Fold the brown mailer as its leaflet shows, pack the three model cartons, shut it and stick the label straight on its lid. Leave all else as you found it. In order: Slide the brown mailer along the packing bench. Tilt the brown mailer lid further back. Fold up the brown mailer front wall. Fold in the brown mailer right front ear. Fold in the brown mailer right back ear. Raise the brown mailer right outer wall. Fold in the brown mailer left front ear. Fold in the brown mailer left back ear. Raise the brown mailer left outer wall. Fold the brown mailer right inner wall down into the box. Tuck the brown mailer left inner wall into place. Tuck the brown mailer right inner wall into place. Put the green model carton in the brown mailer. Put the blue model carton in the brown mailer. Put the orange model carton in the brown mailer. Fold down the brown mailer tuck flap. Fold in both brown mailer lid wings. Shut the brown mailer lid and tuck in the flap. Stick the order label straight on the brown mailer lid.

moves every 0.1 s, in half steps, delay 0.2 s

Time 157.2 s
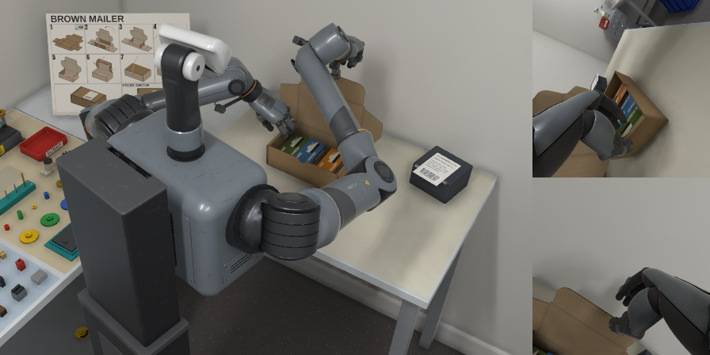C542 R555731613506596526551474582032t517523624i526571625m506570625r487540567e561727499 L517781610523591535416501555029t517476624i526430624m506430625r487460566e407747572

R496526498t500506500i500495500m500494500 L500522497t500494500i500504501m500506500
R499508499i500495500 Li500505500
Rt500505500i499495500m500494500 Lt500495500i499507500m500506500
Rt500505500i500495500m500494500 Lt500495500i499507500m500506500
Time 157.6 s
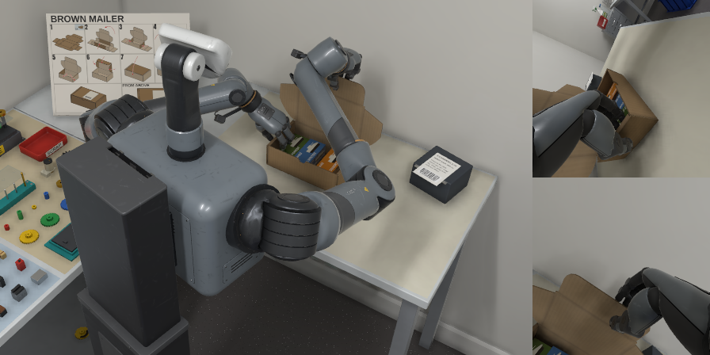C542 R554739613506596526551474582022t517527624i525566625m506566625r487540567e560732497 L517788610523591535416501555022t517472624i525432625m506434625r487460566e407749571

Rt500505500i499495500m500494500 Lt500495500i499506500m500506500
Rt500505500i499494500m500494500 Lt500495500i499507500m500506500
Rt500505500i499494500m500494500 Lt500495500i499507500m500506500
Rt500505500i499494500m500494500 Lt500500499i499507499m500501499
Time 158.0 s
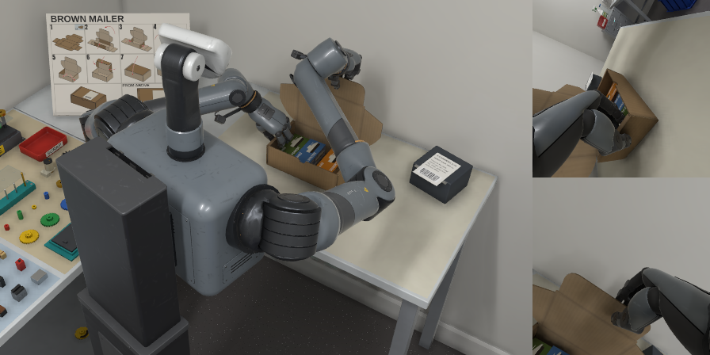C542 R555739613506596526551474582011t517533624i525561625m506559625r487540567e560732497 L517788610523591535416501555010t517467624i525440625m506441625r487460566e407749571

Rt500505500i499494500 Lt501488496i500506497m500506497r500500499
Rt500502499i500498499m500498499 Lt502476491i499510495m500510494r500500497
Rt501512495i500494497m500494496r500500499 Lt504468486i499514493m500514492
Rt503523490i499490495m500489493r500500497 Li499515494r500500497
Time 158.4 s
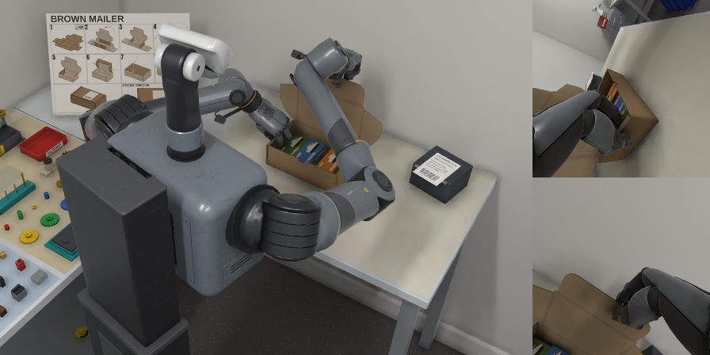C542 R555739613506596526551474582000t517537624i524554626m506554626r487540567e560732497 L517788610523591535416500555005t517466624i524444625m506444625r487460566e407749571

Rt504530486i499486494m500486492 Lm500514493r500500497
Rt504528487r500500497 L500500500t504471487r500500497
Ri499486494r500500497 L499506499r500500497
R499498499504500499500r500500497 L499510499
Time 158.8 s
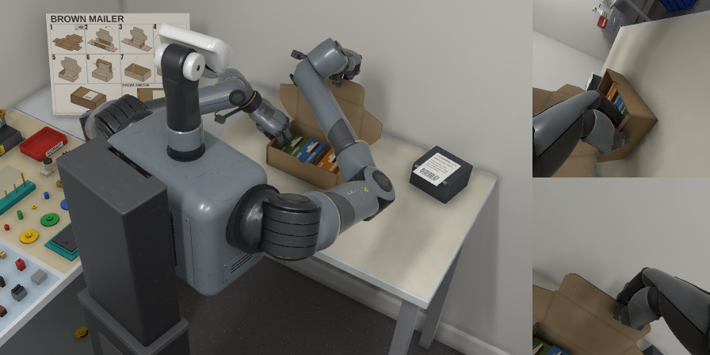C542 R555739613506596526551474582000t517539623i524553624m506553624r487540564e560732497 L517788610523591535416501555004t517464623i524444625m506444625r487460562e407749571

R496504493519500488500r500500497 L499512499r500499497
R495512488538502476500
R493524487546502471500r500501497
R495536491548500469500e505560444 Lt505471487i499515493r500499499
